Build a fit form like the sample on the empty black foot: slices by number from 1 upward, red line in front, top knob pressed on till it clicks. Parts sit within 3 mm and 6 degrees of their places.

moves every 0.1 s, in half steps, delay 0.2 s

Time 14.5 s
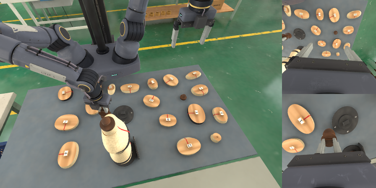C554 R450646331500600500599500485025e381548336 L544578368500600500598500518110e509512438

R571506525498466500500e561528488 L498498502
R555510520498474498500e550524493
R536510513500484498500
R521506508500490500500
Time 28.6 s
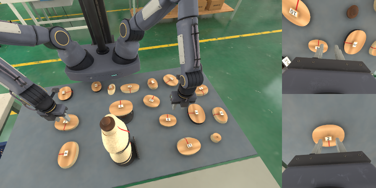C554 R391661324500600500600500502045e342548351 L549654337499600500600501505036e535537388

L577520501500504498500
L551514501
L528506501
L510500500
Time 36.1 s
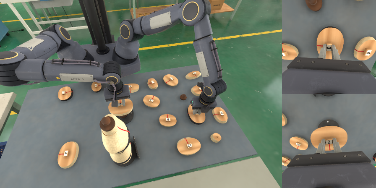C554 R469645337499600500402499482025e394569327 L575668337500600500600500501017e548554387

hold
R498500502500500500517
hold
hold
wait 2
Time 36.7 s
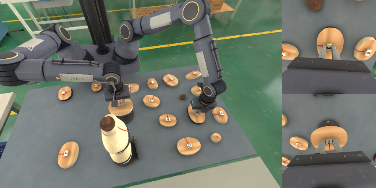C554 R469645337500600500402500482034e394570327 L575668337500600500600500501017e548554387

hold
R498490502 L498490502
R498476502e498496502 L498474502
R488466500498508500500 L487454502498506500500
R470464495498520500500 L469436501498512500500
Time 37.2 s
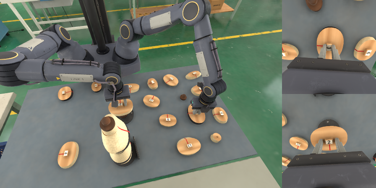C554 R469644337499600500402499482042e394569327 L575667337500600500600500501017e548554387

R448470487500534500503 L443428500500522500500
R428484473500548500500 L419430500502532500500
R420500458500556500500e424490505 L402436501500538500500
R420512449500558498500e426502505 L394442502500540500500
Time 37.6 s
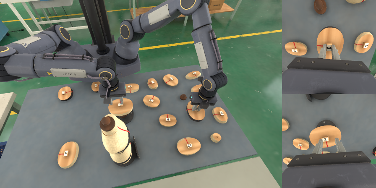C554 R464637335499600500400499495042e387565329 L569656337500600499600500493017e544544391

R423520444500558500503 L392450501500540500500
R422526437500558500500 L386454500500542500500
R424528434500556500500 L386458500500540500500
R429530433500554500500e450514507 L386462500502540500500
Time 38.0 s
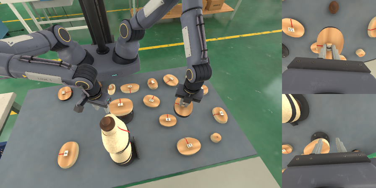C554 R448640325500600500407500536045e372563330 L548644337500600500593500465017e536533395

R431532433498552500500e456518506 L386468500502540500500
R431534431498552500500e462520506 L384472502500540502500
R429536429500552500500e469520505 L382478502500540502500
R429536429500554500500e473522503 L380482501500540500500
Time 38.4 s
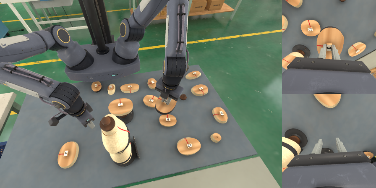C554 R433646311500600500429500570045e361565332 L524636337500600500579500438017e528526396

R431536433498552500500e475524502 L382490502500540500500
R432536435498552502500e480526500 L380496503500542500500
R441530443498544500500 L384502502500542502500
R453524453500536500500 L390508501500542502500
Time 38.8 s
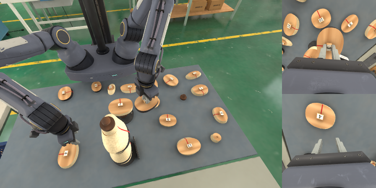C554 R418654295500600500461500592045e354570333 L499633336500600500557500418017e522524393

R463518465500528500500 L400510503500538502500
R476512477498518500500 L416510502500530500500
R488506490498508500500 L439508501500522500500
L461504501500514500500
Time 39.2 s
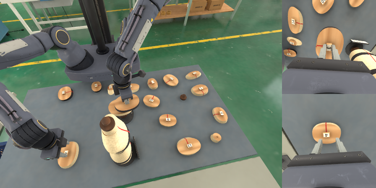C554 R408660285500600500487500599045e352574333 L476634336500600500531500405017e516526384

L479500502500508502500
R502498502500500502500
hold
hold
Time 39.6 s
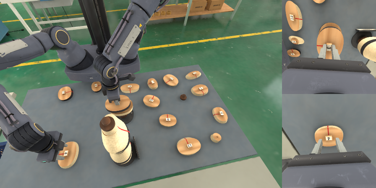C554 R406661283500600500491500600045e351574333 L467635336500600500519500402017e512528378

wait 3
R502498502 L502500502
L504500503
hold
hold
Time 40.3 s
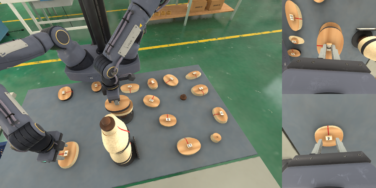C554 R406661283499600500491500600045e352574333 L467636336499600500519500402017e512528378

L500498502
hold
R500506502 L506500503
R498514502 L513502504
R498522502 L513504504
R500524500 L510506504
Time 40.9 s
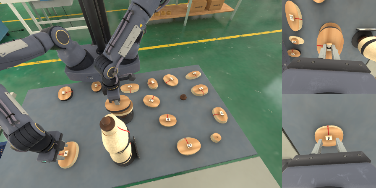C554 R406661283499600500491500600045e352575333 L467636337500600500519500402017e512528379

R500522500 L506508503
R500516502500502500460 L502508502
R500506502500502500460 L500510502
R500500502500500500460 L500512502
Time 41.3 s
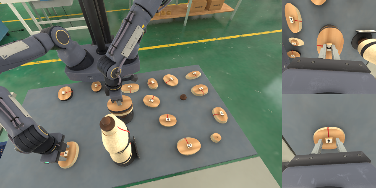C554 R406666283499600500491500600045e352577332 L469637337499600500519500402017e513528379

L502512502498500500500
L502508502
R502498502500500500468 L502504502
hold
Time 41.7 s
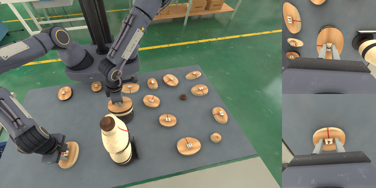C554 R405667283499600500492500600040e353578332 L469640337500600500519500402017e513529377

hold
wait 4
L500500502500500500517
hold
hold
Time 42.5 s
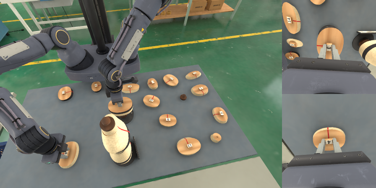C554 R406667283499600500492500600025e353578332 L469641337500600500519500402017e512530377

hold
hold
hold
R500490502 L502490502
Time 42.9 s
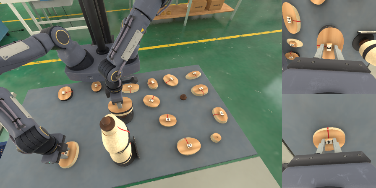C554 R406667283499600500492500600025e353578332 L469641337500600500519500402034e512530377

R500476502e493494505 L502474502
R507456507498504500500 L513464506500492500500
R517442517500514500500 L530462513500478500500
R538428529500524500500 L553468522500460500503
R554424540500536500500 L574478527500444500500
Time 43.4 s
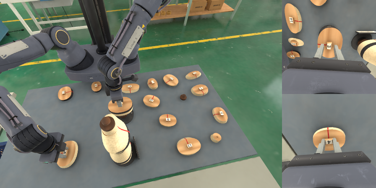C554 R406663283500600500493500600025e352576332 L470636337500600500521500402034e513528380

R564426550500542500500e525452506 L586492531500436500500
R568432553500546500500e528458505 L588500532500434500500
R569436557500550498500 L590506532500432500500
R571442557500550498500 L589512534500432500500
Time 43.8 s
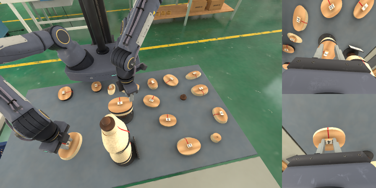C554 R416648291500600499516501599025e355565334 L484632342500600500555500416037e517522392

R571448557502550500500 L587516534500434500500
R575452560502550500500 L588518532500432500500
R576460562500550500500e550470503 L588520532500434500500
R578466565500552498500 L587522534500432500500
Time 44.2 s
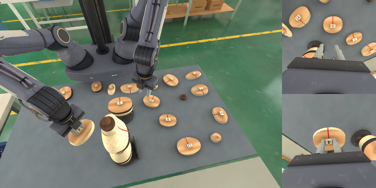C554 R431636302500600500551501586025e364555336 L503634349500600500588500453037e520520402

R579476569500552498500 L588522532500432500500
R579488569500552500500 L588524532500434498500
R580498567500550500500e569490502 L586524531500434498500e522512504
R578506566500548498500e569496502 L588526532500434500500
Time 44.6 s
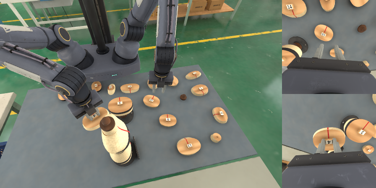C554 R447629316500600500579500562025e375548337 L522639355499600499600501501037e523520405

R565508558500540498500e562498503 L586526531500434500500
R556510552500534500500e556498504 L588526532500432498500
R540510538500526500500 L586526531500434498500
R522506522500516498500 L584526531500436500500
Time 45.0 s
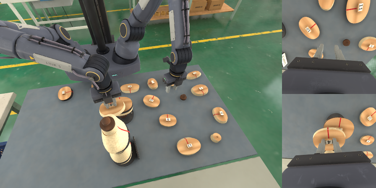C554 R463630329500600500595500532025e390546338 L541645362499600500588501548037e528523406

R510502512500508498500 L584526531500434500500
R503500507 L586524531500432500500
L586524531500434498500
R498498502 L584524531500434498500
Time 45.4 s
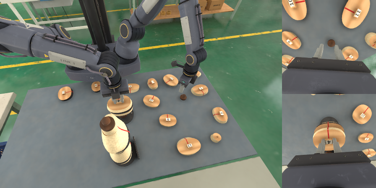C554 R470632334500600500598500519025e396546338 L559651368499600500555501584037e534527404

L584524531500436500500
L586522533498434500500
L576520530498440498500
L563516523500450498500
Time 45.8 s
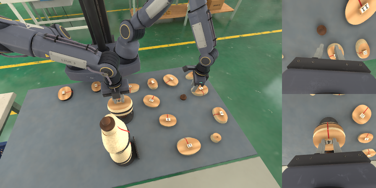C554 R470632335500600500598500519025e396546338 L577656374499600500510500600037e541534402

L546512516500464500500
L529508511500478500500
L515502509500488498500
hold
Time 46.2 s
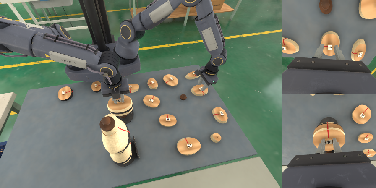C554 R470632335500600500598500519025e396546338 L592660379499600499473500596037e546541400

hold
hold
hold
hold
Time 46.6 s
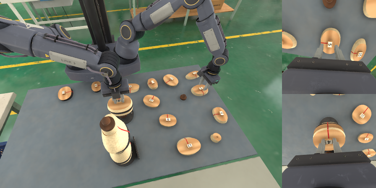C554 R470632335500600500598500519025e396546338 L594661380500600500467500595037e547542400

hold
R496498501 L496498501
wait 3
R496500510500502500500 L497506504
R495502515 L497514508
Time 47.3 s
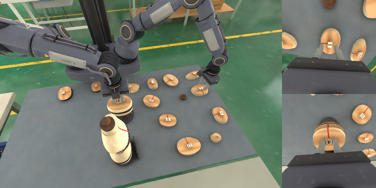C554 R470632335500600500598500519025e396546338 L593661380500600500468500595037e547542400

R495504515 L497522508
R496504510 L497524504
R497506506 L498520500
R497508504 L500512500500500500463
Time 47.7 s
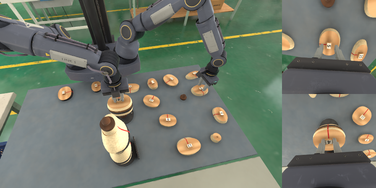C554 R469633337500600500598500518025e396546339 L593665381500600500468500595037e548543400

R498512502 L500506502
R498512502
R498510502 L498498502
R498508502
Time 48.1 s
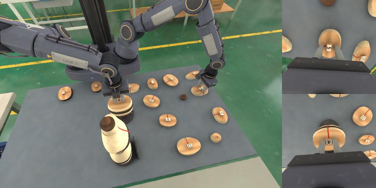C554 R469635337500600500598500518025e397546338 L593668381500600500468500595033e550546399

hold
hold
R498500502498500500517
hold
hold
